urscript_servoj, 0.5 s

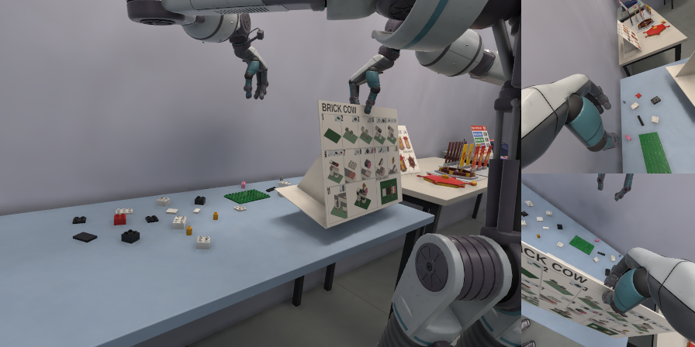R joints 86 30 -75 126 -115 90 -125, 479 69 377, -17 -13 -98, 78 59 -21, 0, tips 23 51 150, 30 68 153, 6 70 153. L joints 84 74 -70 100 93 -58 -10, 674 423 395, 0 -2 -100, -83 55 -1, 57, tips 21 -19 153, 30 -96 155, 6 -96 154. Torso joints 558. Base. Camera -554 477 394, 97 -8 -24, -6 -99 9
servoj([1.4969, 0.5202, -1.3041, 2.2051, -2.0144, 1.5675, -2.1883]) # right
rq_move(255) # right
set_thumb([0.023, 0.051, 0.150]) # right
set_index([0.030, 0.068, 0.153]) # right
set_middle([0.006, 0.070, 0.153]) # right
servoj([1.4574, 1.2893, -1.2223, 1.7437, 1.6277, -1.0183, -0.1687]) # left
rq_move(134) # left
set_thumb([0.021, -0.019, 0.153]) # left
set_index([0.030, -0.096, 0.155]) # left
set_middle([0.006, -0.096, 0.154]) # left
set_torso([0.558])
set_base([0.000, 0.000, 0.0000])

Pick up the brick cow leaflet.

servoj([1.4491, 0.6851, -1.2971, 2.1958, -2.0102, 1.4783, -2.3410]) # right
set_thumb([0.025, 0.074, 0.140]) # right
set_index([0.029, 0.050, 0.145]) # right
set_middle([0.006, 0.064, 0.150]) # right
servoj([1.4564, 1.2891, -1.2229, 1.7417, 1.6291, -1.0188, -0.1709]) # left
set_thumb([0.022, -0.019, 0.153]) # left
set_base([0.000, 0.000, -0.0002])
